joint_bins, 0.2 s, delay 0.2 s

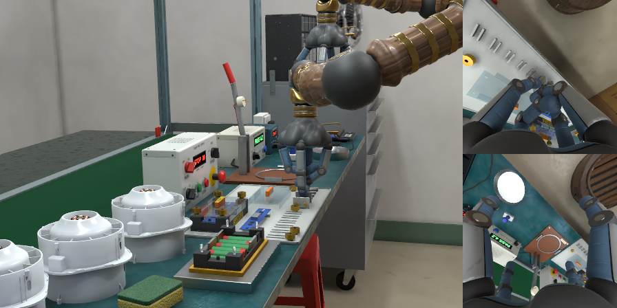R joints 64 89 -84 112 91 -96 -42, 622 -349 275, 0 0 -100, 0 100 0, 195, tips 0 -110 179, 109 0 179, 0 109 179, -109 0 179. L joints 38 68 -98 108 64 -98 74, 596 121 42, -1 14 -99, -100 -4 0, 0, tips 0 -14 154, 10 0 180, 0 25 113, -11 0 180. Torso joints 291. Base. Camera 272 1627 426, 32 -93 -18, -95 -32 -3

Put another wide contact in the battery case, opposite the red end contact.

128 128 128 128 128 128 128 255 128 128 128 128 128 128 128 128 128 128 128 128 130 132 132 131 133 125 119 0 128 128 128 128 128 128 128 128 128 128 128 128 128 128 128 128
